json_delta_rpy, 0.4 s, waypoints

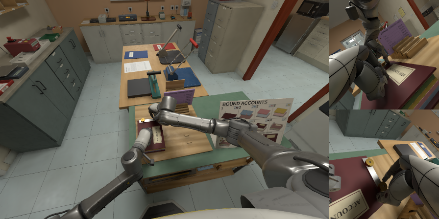R 649 -39 941, 0 0 -100, 85 53 0, 20, tips 14 26 134, 16 76 135, 7 47 80, -11 44 71. L 534 -3 931, 52 -24 -82, -75 33 -57, 0, tips 22 -48 87, 19 -52 134, 7 -47 80, -11 -43 71. Base. Head -10 48. Camera 133 -14 1602, 66 -12 -74, -17 -98 0

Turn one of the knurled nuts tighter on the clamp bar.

{"right": {"position": {"x": 0.7, "y": -0.3, "z": 0.2}, "rotation": {"roll": 0.4, "pitch": 0.3, "yaw": 8.8}, "grip": 0.20, "thumb": {"thumb_x": -0.1, "thumb_y": 0.2, "thumb_z": 0.0}, "index": {"index_x": -0.1, "index_y": -0.6, "index_z": 0.0}, "middle": {"middle_x": -0.2, "middle_y": 0.4, "middle_z": 0.0}, "ring": {"ring_x": 0.0, "ring_y": 0.3, "ring_z": -0.4}}, "left": {"position": {"x": 0.1, "y": 0.0, "z": -0.1}, "rotation": {"roll": 0.3, "pitch": 0.1, "yaw": 0.2}, "thumb": {"thumb_x": 0.2, "thumb_y": 0.3, "thumb_z": 0.2}, "index": {"index_x": -0.4, "index_y": -0.6, "index_z": -0.2}, "middle": {"middle_x": 0.0, "middle_y": 0.0, "middle_z": -0.1}, "ring": {"ring_x": 0.2, "ring_y": 0.1, "ring_z": -0.2}}, "base": {"forward": 0.0, "left": 0.2, "turn_left": 0.1}, "head": {"pan": -0.1, "tilt": 0.0}}
